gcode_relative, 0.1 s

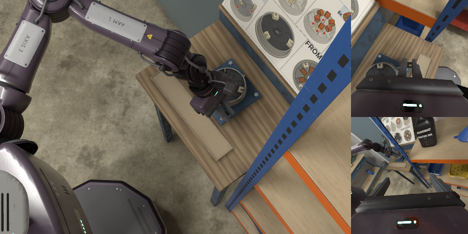R 348 -391 316, 52 69 -51, 54 -72 -43, 110. L 569 75 107, 27 -50 -82, -88 -47 0, 12. Base. Camera 332 -192 1291, 9 26 -96, 89 -46 -4

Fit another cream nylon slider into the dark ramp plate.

T2 G91 G1 X2.3 Y15.8 Z0.6 A0.0 B-0.1 C-3.9 S6.3
